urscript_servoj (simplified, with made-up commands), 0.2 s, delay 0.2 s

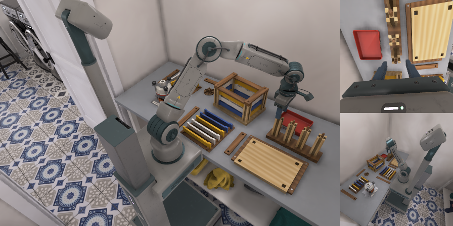R joints 3 41 -51 88 34 67 30, 510 -325 181, 0 0 -100, -100 1 0, 52. Torso joints 542. Base. Camera -329 -557 975, 45 57 -69, 70 -71 -13
servoj([0.0583, 0.7210, -0.8843, 1.5363, 0.5923, 1.1659, 0.5206])
rq_move(134)
set_torso([0.542])
set_base([0.000, 0.000, 0.0000])

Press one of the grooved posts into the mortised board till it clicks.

servoj([0.0775, 0.7709, -0.8392, 1.5817, 0.6343, 1.0747, 0.4936])
set_base([0.000, 0.000, -0.0003])
